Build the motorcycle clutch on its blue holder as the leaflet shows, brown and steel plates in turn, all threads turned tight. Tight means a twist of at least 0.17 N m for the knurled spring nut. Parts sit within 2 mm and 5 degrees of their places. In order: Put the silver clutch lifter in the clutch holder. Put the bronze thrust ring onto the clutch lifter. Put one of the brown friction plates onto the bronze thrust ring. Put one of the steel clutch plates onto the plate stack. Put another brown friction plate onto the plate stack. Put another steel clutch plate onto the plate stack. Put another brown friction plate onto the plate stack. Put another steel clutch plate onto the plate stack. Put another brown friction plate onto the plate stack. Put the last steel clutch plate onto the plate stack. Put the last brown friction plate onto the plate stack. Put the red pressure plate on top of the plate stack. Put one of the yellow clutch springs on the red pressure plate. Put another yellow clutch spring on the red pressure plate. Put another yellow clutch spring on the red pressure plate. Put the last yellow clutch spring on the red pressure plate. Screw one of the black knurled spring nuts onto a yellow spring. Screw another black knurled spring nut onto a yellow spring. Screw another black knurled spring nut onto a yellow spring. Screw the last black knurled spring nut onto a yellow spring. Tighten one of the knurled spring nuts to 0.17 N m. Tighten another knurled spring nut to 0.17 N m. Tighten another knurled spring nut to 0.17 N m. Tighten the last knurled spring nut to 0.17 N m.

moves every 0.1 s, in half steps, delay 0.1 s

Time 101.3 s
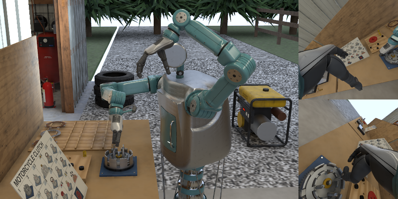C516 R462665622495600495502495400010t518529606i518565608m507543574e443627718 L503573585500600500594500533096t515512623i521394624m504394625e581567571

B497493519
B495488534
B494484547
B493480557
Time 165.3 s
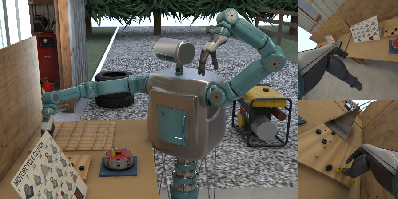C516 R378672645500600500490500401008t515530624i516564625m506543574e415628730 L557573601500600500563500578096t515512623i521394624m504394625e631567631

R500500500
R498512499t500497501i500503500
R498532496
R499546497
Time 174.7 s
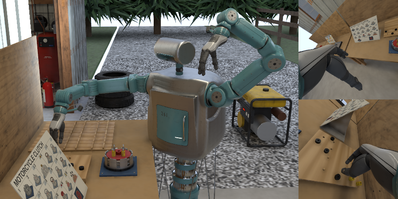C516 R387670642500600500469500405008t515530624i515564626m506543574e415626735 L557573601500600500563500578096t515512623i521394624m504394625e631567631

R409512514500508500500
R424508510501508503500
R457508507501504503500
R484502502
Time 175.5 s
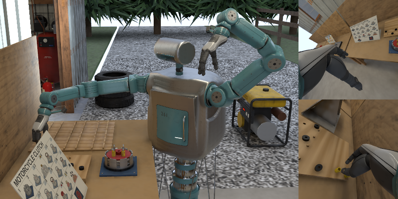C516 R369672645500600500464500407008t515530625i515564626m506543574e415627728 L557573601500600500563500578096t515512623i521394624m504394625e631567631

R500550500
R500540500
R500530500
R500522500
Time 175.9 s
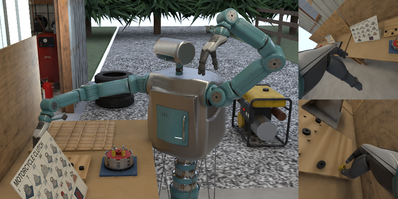C516 R369682645500600500464500407013t515527625i516566626m506543574e416630728 L557573601500600500563500578096t515512623i521394624m504394625e631567631

R500512500
hold
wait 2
Rt500506500i500494500
hold
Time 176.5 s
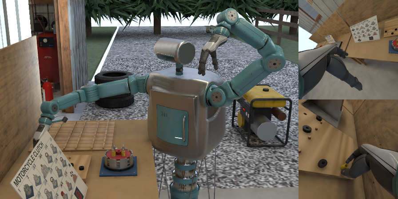C516 R369684645500600500464500407013t515527625i516566626m506543574e416632728 L557573601500600500563500578096t515512623i521394624m504394625e631567631

Rt500506500i500494500
Rt500505500i500494500
Rt500503499i500496499
Rt501506497i501493497m500500498
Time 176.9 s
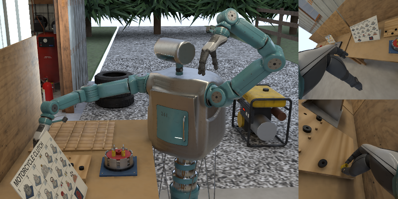C516 R369684645500600500464500407005t515532625i515561626m506543574e416632728 L557573601500600500563500578096t515512623i521394624m504394625e631567631

Rt501508497i501492497m500500497
Rt501510497i501492497m500500497
Rt501509498m500500497
Rm500500497
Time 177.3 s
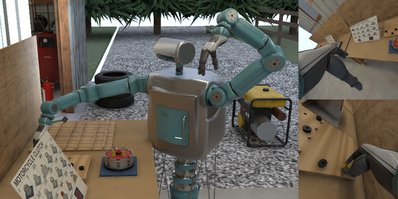C516 R369684645500600500464500407004t515533624i516559625m506543571e416632728 L557573601500600500563500578096t515512623i521394624m504394625e631567631

Rm500500497
hold
Rm500500497
hold
R500488500
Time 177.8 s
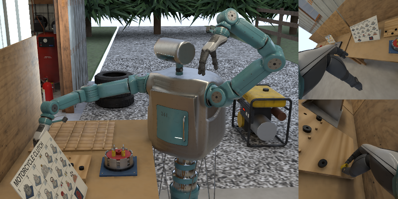C516 R369684645500600500464500407004t515533624i516559625m506544568e416632728 L557573601500600500563500578096t515512623i521394624m504394625e631567631

R500468500m500500497
R503450499
R506444499
R527450499m500501498
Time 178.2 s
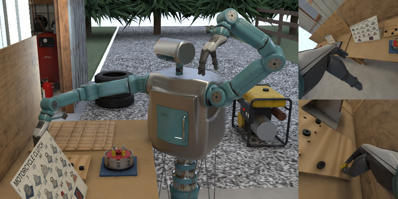C516 R369678645500600500464500407004t515533624i516559625m506544564e415630728 L557573601500600500563500578096t515512623i521394624m504394625e631567631

R560460496500498500500e495478533
R587472495500496500500e496484538
R603478493500494500500e499490535
R610482493501494498500e500492526
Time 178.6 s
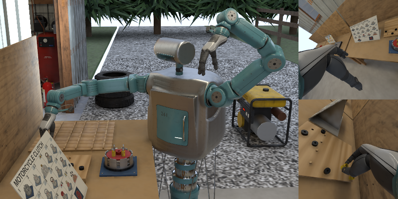C516 R380669644499600500465500406004t515533624i516559625m506545562e415625734 L557573601500600500563500578096t515512623i521394624m504394625e631567631

R611480492501494498500e500490519
R611480492501494498500e499490509
R613482493499494497500
R613482493499494497500
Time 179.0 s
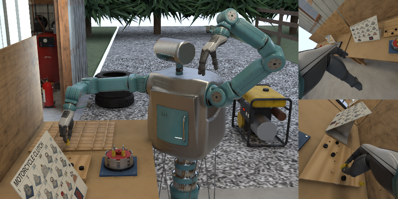C516 R404665643499600500469500405004t515533624i516559625m506545562e414624738 L557573601500600500563500578096t515512623i521394624m504394625e631567631

R613482493500494500500
R611484492500494500500
R612488490501494498500
R611494492501494498500
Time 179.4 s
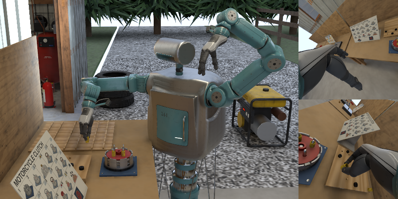C516 R427662641499600500473500404004t515533624i516559625m506545562e414623735 L557573601500600500563500578096t515512623i521394624m504394625e631567631

R610498493501494498500e503494452
R597498494500494500500
R575500495500496500500
R548502496
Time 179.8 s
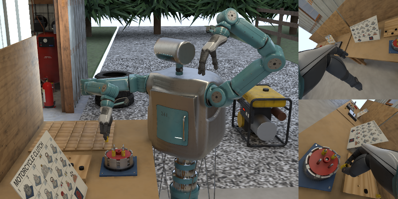C516 R450661640499600500477500403004t515533624i516559625m506545562e415622725 L557573601500600500563500578096t515512623i521394624m504394625e631567631

R521502497501498498500
R504500501
hold
hold
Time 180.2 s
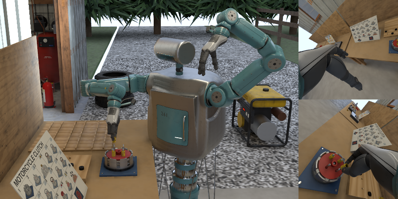C516 R456661639500600500479500402004t515533624i516559625m506545562e416622720 L557573601500600500563500578096t515512623i521394624m504394625e631567631

R501514498
R501526498501500503500
R500530500
R500526500
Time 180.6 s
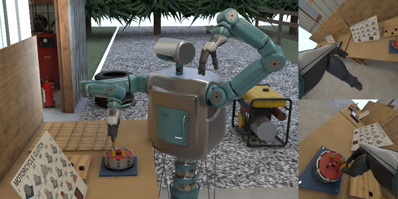C516 R457664639499600501479500402004t515533624i516559625m506545562e416624720 L557573601500600500563500578096t515512623i521394624m504394625e631567631

R500530500
R500534500
R499534502
R499528502
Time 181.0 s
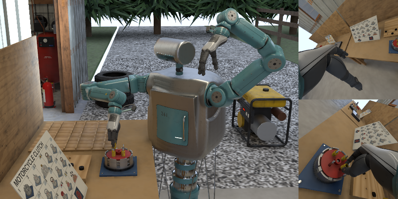C516 R457670639499600501479501402004t515533624i516559625m506545562e416627720 L557573601500600500563500578096t515512623i521394624m504394625e631567631

R500516500
Rt502509498i501493498
hold
hold
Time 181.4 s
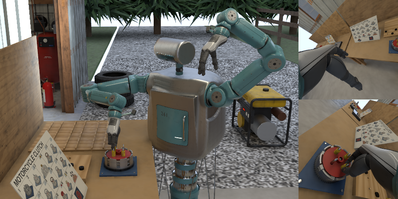C516 R456674639499600501479500402004t515533624i516559625m506545562e416629721 L557573601500600500563500578096t515512623i521394624m504394625e631567631

Rt501504499i500496499
Rt500499500i500499500
Ri500501500
Rt500498500i500501500
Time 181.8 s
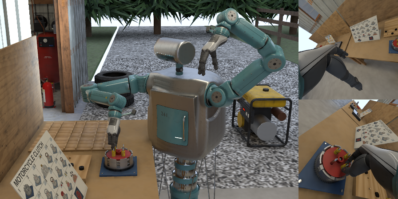C516 R456674639499600501479500402005t515532624i515560625m506545562e416629721 L557573601500600500563500578096t515512623i521394624m504394625e631567631

Rt500498500i500502500
hold
Rm500500501
Ri500501500m500500502
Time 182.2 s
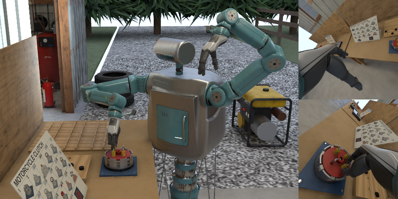C516 R456674639499600501479500402009t514530625i516562626m506545562e416629721 L557573601500600500563500578096t515512623i521394624m504394625e631567631

Rm500499507
Rm500499504
R500488500i500501500m500499507
R500470500m500500505e497478498
R494458501m500500505
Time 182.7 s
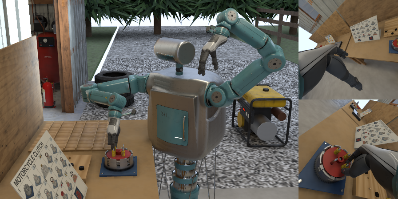C516 R456673639499600501479500402008t515530624i516564626m507543568e416629721 L557573601500600500563500578096t515512623i521394624m504394625e631567631

R484456502500502500500
R465466503500506500500m500500502
R435482505500512500500
R409492507500514500500
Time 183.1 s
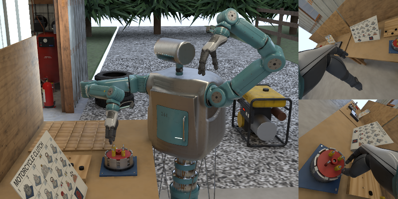C516 R453665640499600501477500403009t515530624i516564626m507543573e416624722 L557573601500600500563500578096t515512623i521394624m504394625e631567631

R398494510500516500500
R392498511500516500500
R392502511500518500500e498494544
R392506511500518500500
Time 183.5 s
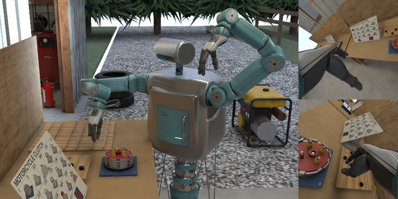C516 R432663642499600501466500406009t515530624i516564626m507543574e414624732 L557573601500600500563500578096t515512623i521394624m504394625e631567631

R394508509500518500500
R394512509499516502500
R394514509499516502500
R394514509500518500500
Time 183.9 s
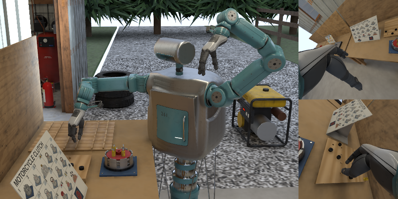C516 R409665644500600501455500411009t515530624i516564626m507543574e414623738 L557573601500600500563500578096t515512623i521394624m504394625e631567631

R394514509500518500500
R394514509499516502500
R395514510499516502500e500498486
R394514509499518502500
